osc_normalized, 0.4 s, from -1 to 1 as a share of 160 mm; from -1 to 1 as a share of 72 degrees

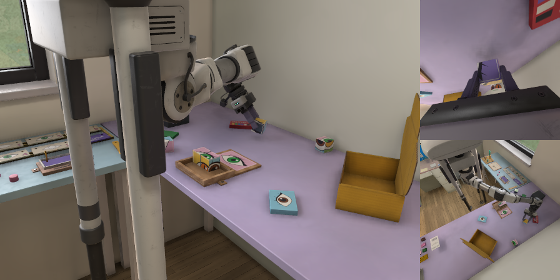R 825 324 61, 30 -51 -81, 87 50 1, 43. Base. Camera -103 -607 521, 56 74 -38, 80 -60 1

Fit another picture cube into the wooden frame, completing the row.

[-0.145, -0.023, 0.049, 0.265, 0.078, -0.294, 0.27, 0.000, 0.000, 0.000]
